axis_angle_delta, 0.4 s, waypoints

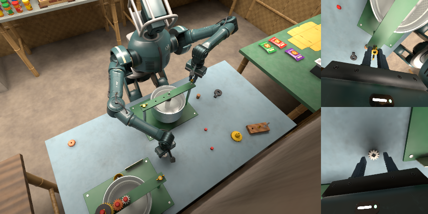R 580 -227 33, -1 0 -100, 8 -100 0, 50. L 348 105 265, 0 1 -100, -94 -34 0, 17. Base. Camera 839 -469 1061, -45 32 -84, 53 85 5

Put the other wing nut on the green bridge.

right position: 0.0 0.0 0.1; rotation: 0.09 -0.44 0.89 0.6
left position: 0.0 0.0 -0.6; rotation: -0.91 0.41 0.00 0.1; gripper: 0.0
base: 0.0 0.0 0.0
